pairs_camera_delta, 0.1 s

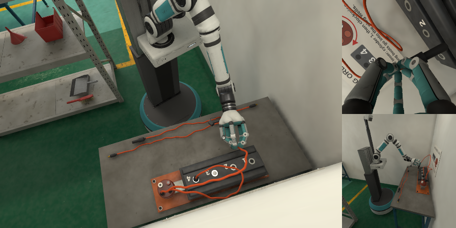R 271 133 797, 12 97 -23, 99 -13 -6, 8, tips 0 -7 141, 10 -7 144, 9 11 144, -11 11 145, -9 -6 143. Base. Camera 1828, -9 -44 -89

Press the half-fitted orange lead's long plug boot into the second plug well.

position x=+0 y=+37 z=-14 rotation rx=-10.4 ry=-1.2 rz=-2.7 grip=+13 thumb thumb_x=+0 thumb_y=+18 thumb_z=-13 index index_x=-31 index_y=+14 index_z=-30 middle middle_x=-22 middle_y=-28 middle_z=-30 ring ring_x=+24 ring_y=-29 ring_z=-32 little little_x=+30 little_y=+14 little_z=-29 | base forward=+0 left=+0 turn_left=+0.0
